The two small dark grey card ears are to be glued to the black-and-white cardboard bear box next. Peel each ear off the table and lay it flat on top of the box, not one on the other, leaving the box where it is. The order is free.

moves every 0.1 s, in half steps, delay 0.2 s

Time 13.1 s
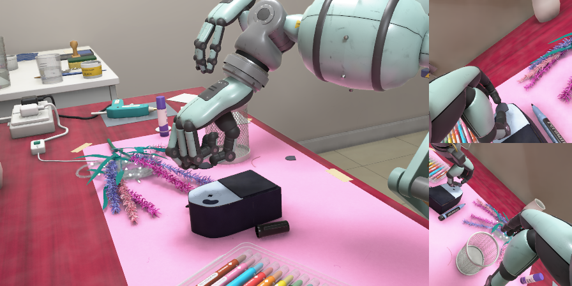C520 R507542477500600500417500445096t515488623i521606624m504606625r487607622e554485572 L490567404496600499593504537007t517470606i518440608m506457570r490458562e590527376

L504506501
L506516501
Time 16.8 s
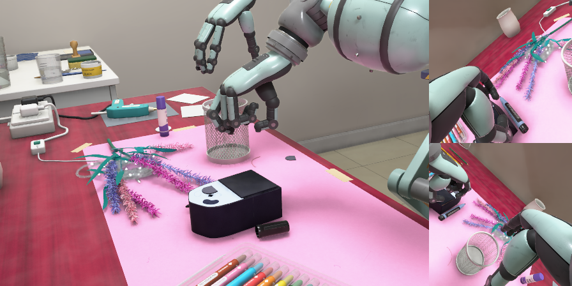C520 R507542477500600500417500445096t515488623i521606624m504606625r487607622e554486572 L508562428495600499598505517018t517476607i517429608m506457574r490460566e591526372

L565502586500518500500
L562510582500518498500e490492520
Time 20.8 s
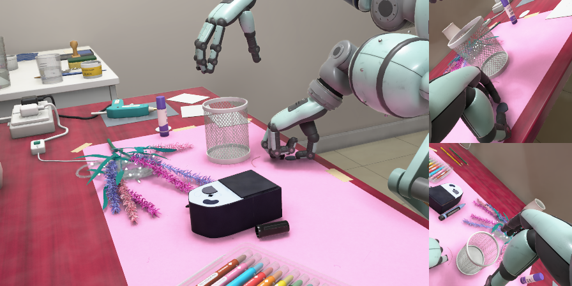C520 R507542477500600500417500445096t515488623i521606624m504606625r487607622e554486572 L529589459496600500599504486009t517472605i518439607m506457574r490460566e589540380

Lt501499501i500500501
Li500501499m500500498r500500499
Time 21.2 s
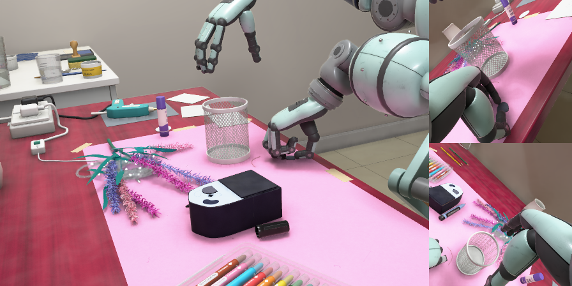C520 R507542477500600500417500445096t515488623i521606624m504606625r487607622e554486572 L529589459496600501599504486006t517470606i518440608m506457574r490460566e589540380

Lm500500497r500500497
hold
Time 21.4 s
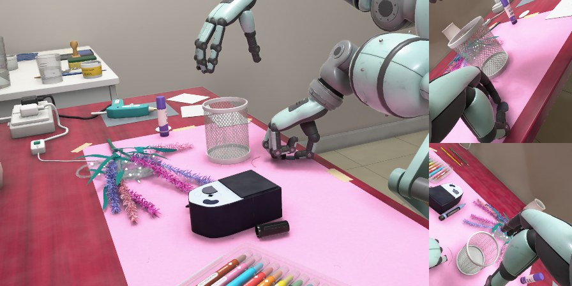C520 R507542477500600500417500445096t515488623i521606624m504606625r487607622e554486572 L529589459496600500599504486006t517469606i518440607m506457572r490460564e589540380

hold
L500506500
L500504500
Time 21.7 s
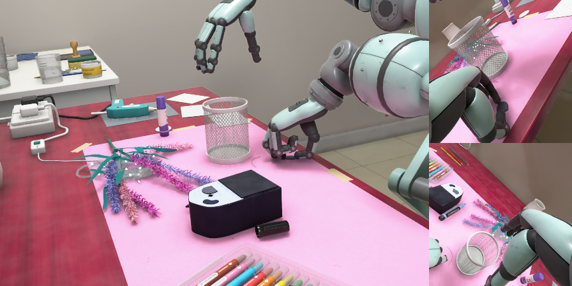C520 R507542477500600500417500445096t515488623i521606624m504606625r487607622e554486572 L529589459496600500599504486006t517469605i518439607m506457570r490460562e589540380

hold
L500502502
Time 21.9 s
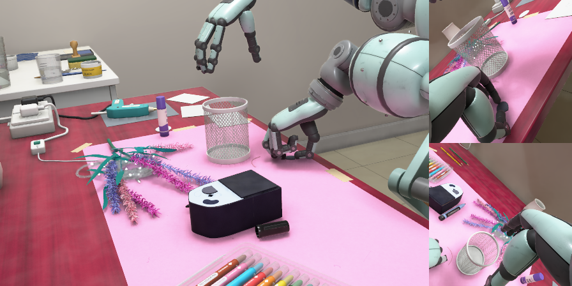C520 R507542477500600500417500445096t515488623i521606624m504606625r487607622e554486572 L529589459496600500599504486006t517469606i518439607m506457570r490460562e589540380

L500500502
L500498502m500499499r500499499
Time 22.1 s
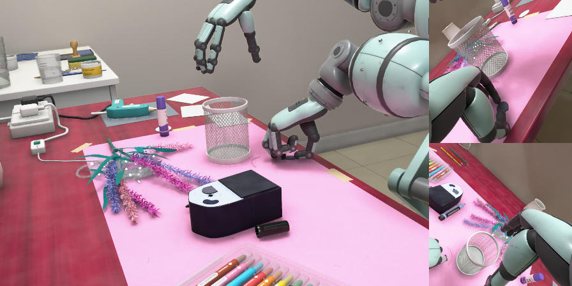C520 R507542477500600500417500445096t515488623i521606624m504606625r487607622e554486572 L529589458496600500599504486006t518469606i518439607m506457570r490460562e589540380

L502496502t500499500i501503500
L502494502
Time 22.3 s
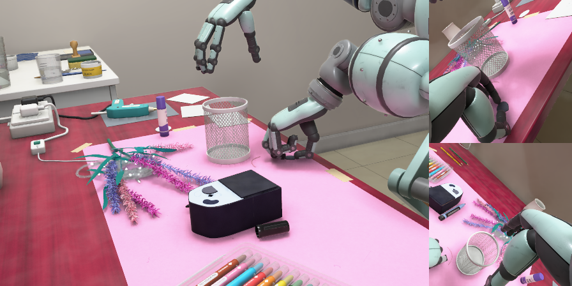C520 R507542477500600500417500445096t515488623i521606624m504606625r487607622e554486572 L529589459496600500599504486006t518469606i518440607m506457570r490460562e589539380

L502486502
L502480502
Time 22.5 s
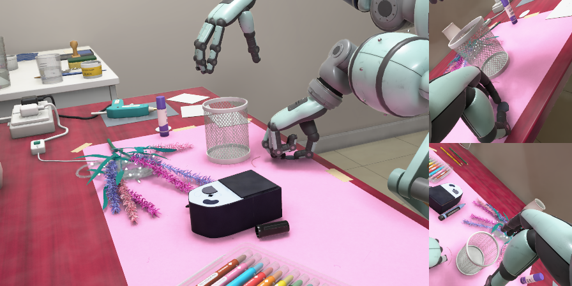C520 R506542477500600500417500445096t515488623i521606624m504606625r487607622e554486572 L529589459496600500599504486007t518469607i518440608m506456569r490459561e589539380

L502480502
L502482502
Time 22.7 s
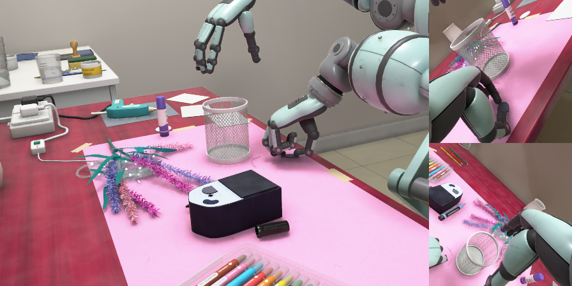C520 R507542477500600500417500445096t515488623i521606624m504606625r487607622e554486572 L529587459496600500599504487006t518469607i519440608m506456569r490459561e589539380

L502488502
L502494502
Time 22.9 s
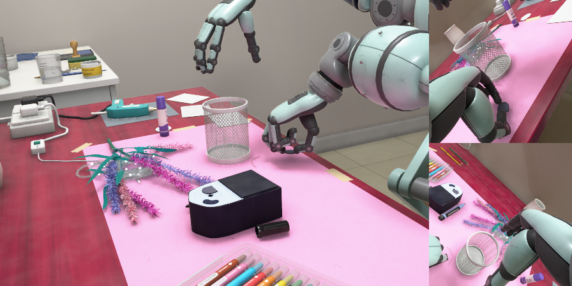C520 R507542477500600500417500445096t515488623i521606624m504606625r487607622e554486572 L529585459496600500599504487006t518469607i519440608m506456569r490459561e589538380

hold
hold
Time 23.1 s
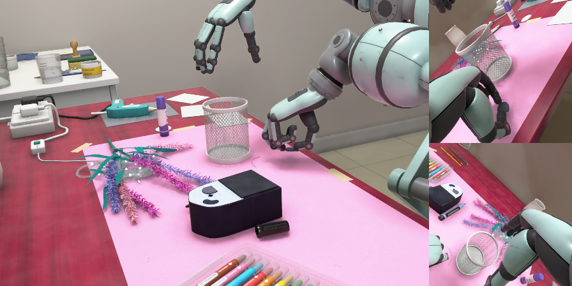C520 R507542477500600500417500445096t515488623i521606624m504606625r487607622e554486572 L529584459496600500599504487006t518469607i519440608m506456569r490459561e588537380

L502488502
L502474502500498500500
L502456502500496500500
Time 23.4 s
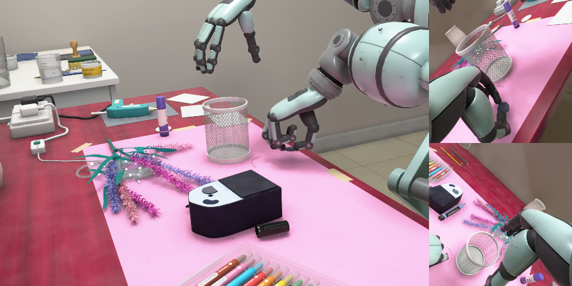C520 R507542477500600500417500445096t515488623i521606624m504606625r487607622e554486572 L529584459496600500599504487006t518469607i519440608m506456569r490459561e588537380

L502442500500496500500
L494426487500494500500e500442490
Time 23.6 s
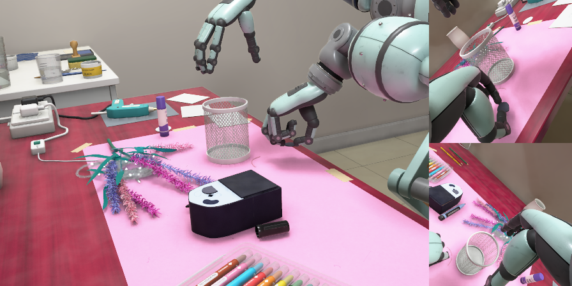C520 R507542477500600500417500445096t515488623i521606624m504606625r487607622e554486572 L529581459496600500599504487006t518469607i519440608m506456569r490459561e588536380

Re488484482 L484420470500492500500e507422480
L469436443500490500500e516444466
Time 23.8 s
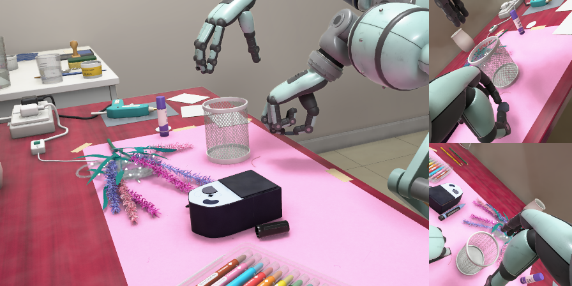C520 R507542477500600500417500445096t515488623i521606624m504606625r487607622e554486572 L529574458496600501599504489006t518469607i519440608m506456569r490459561e588533380

L459462422500490500500
L451482409500490500500
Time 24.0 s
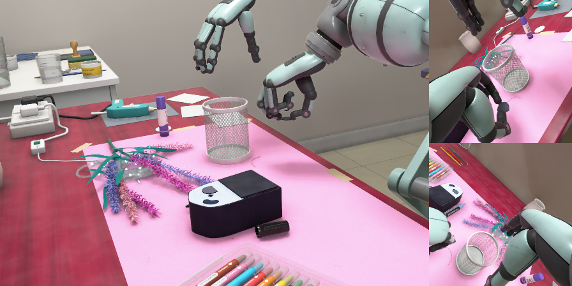C520 R507542477500600500417500445096t515488623i521606624m504606625r487607622e554485572 L527566454496600500600504492006t518469607i519440608m506456569r490459561e588524379

L448492406500490500500
L450498406500490500500
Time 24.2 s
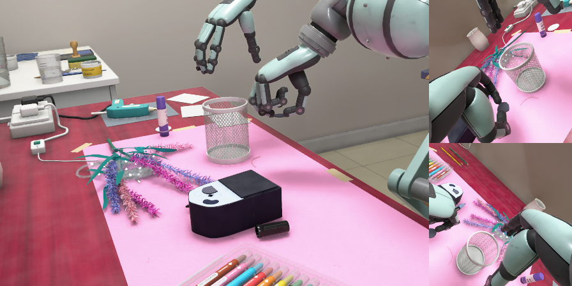C520 R507542477500600500417500445096t515488623i521606624m504606625r487607622e554486572 L522563445496600500600504496006t518469607i519440608m506456569r490459561e590521375

L450498408500490502500e517508472
L450498408500490502500
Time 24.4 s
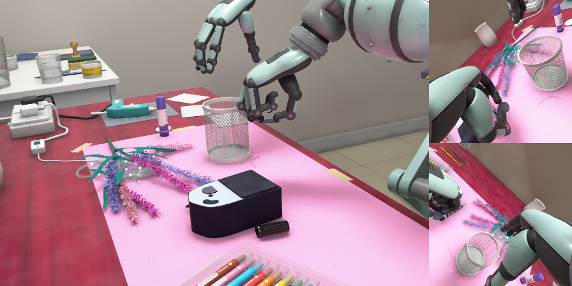C520 R506542477500600500417500445096t515488623i521606624m504606625r487607622e554486572 L516563435496600500600504500006t518469607i519440608m506456569r490459561e593521371

L448496408498490502500
L450498408500490500500
